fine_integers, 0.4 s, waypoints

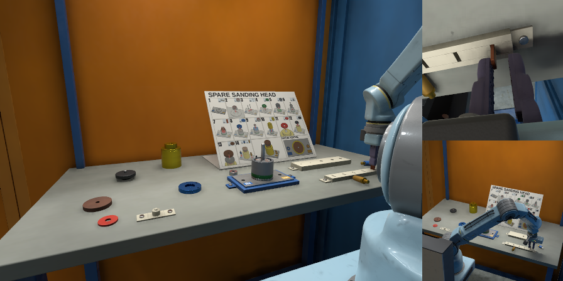R 413 -413 41, 1 -1 -100, 0 -100 1, 15. Camera -29 265 229, 93 -31 -18, -32 -95 -1
41283,-41314,4064,31299,34,80,1500

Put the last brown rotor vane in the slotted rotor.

41290,-41352,4135,31296,35,83,117
